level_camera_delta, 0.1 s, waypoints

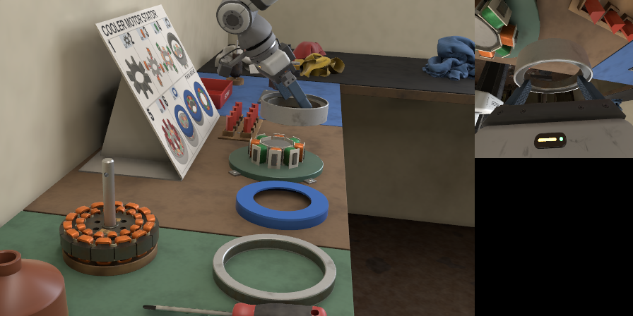R 135 277 1132, 58 79 18, -29 0 96, 95. Camera 382, 2 34 94, 100 -5 0

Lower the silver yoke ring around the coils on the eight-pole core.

R480500440500497500507
